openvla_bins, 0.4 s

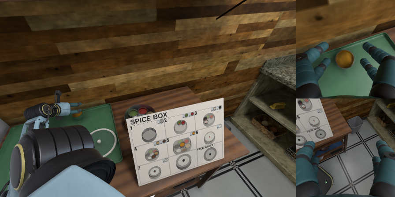R 417 217 266, 12 1 99, 99 6 -12, 112, tips 19 -66 131, 19 66 131, -19 66 131, -19 -66 131. L -426 48 730, 1 -4 100, 100 1 -1, 63, tips 19 40 131, 19 -40 131, -19 -40 131, -19 39 131. Base. Head 45 42. Camera 636, 0 -74 -67

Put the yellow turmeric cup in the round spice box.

128 128 128 128 128 128 255 128 128 128 128 128 128 128 128 128 128 128 128 126 142 154 128 128 128 156 128 128 128 128 128 128 128 128 128 128 128 128 128 128 128 128 128
